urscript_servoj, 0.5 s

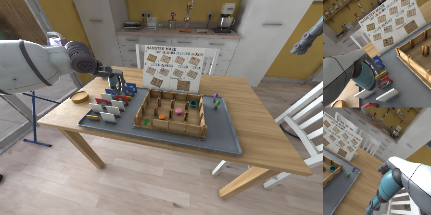R joints 128 67 -56 113 -102 95 -138, 693 -350 368, 0 0 -100, 100 0 0, 119, tips 21 -14 152, 30 130 154, 6 130 155. L joints 133 74 -96 116 64 -60 48, 740 364 117, 3 -1 -100, -100 3 -3, 14, tips 21 -41 153, 30 -75 154, 6 -75 155. Torso joints 269. Base. Head 12 42. Camera 263 18 473, 73 15 -67, 21 -98 0
servoj([2.2329, 1.1652, -0.9807, 1.9770, -1.7841, 1.6655, -2.4109]) # right
rq_move(0) # right
set_thumb([0.021, -0.014, 0.152]) # right
set_index([0.030, 0.130, 0.154]) # right
set_middle([0.006, 0.130, 0.155]) # right
servoj([2.3248, 1.2927, -1.6816, 2.0321, 1.1183, -1.0504, 0.8438]) # left
rq_move(226) # left
set_thumb([0.021, -0.041, 0.153]) # left
set_index([0.030, -0.075, 0.154]) # left
set_middle([0.006, -0.075, 0.155]) # left
set_torso([0.269])
set_base([0.000, 0.000, 0.0000])
set_head([0.2094, 0.7340])

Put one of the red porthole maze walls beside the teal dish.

servoj([2.3137, 1.2902, -1.6831, 2.0357, 1.0860, -1.0602, 0.8881]) # left
rq_move(225) # left
set_thumb([0.022, -0.041, 0.153]) # left
set_base([0.000, 0.000, -0.0001])
